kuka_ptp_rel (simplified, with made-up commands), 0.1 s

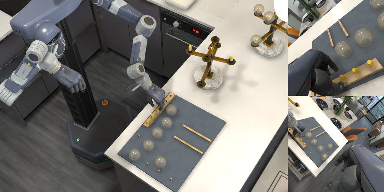R joints 91 90 -36 108 101 -105 12, 342 -373 411, 0 0 -100, 99 15 0, 24, tips 15 20 125, 15 74 126, 6 44 75, -10 40 66, -21 40 59. L joints -6 66 -80 62 30 -72 70, 568 -108 69, 0 0 -100, -100 6 0, 16, tips 15 -26 124, 15 -69 125, 7 -44 74, -10 -40 66, -21 -39 60. Torso joints 703. Base. Camera 1131 -1017 1614, -34 49 -80, 87 48 -8

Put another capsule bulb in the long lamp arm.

L: PTP_REL {A1 -0.24, A2 -0.54, A3 -0.33, A4 -0.70, A5 -0.40, A6 0.81, A7 0.31}
L: GRIP(16.1)
